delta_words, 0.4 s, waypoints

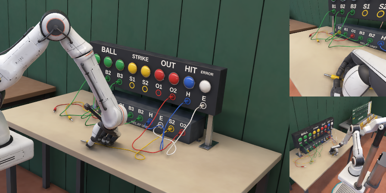R -187 758 1619, -50 85 15, 29 0 96, 0, tips 26 49 154, 26 79 156, 9 61 105, -14 57 94, -30 55 84. Base. Camera 755, 2 30 95, 100 -7 0

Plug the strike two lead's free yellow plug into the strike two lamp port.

R left 1 up 6 near 1 tipaway 0 close 1t501516493i503486493m500500491r500500493l501502494 B500500500
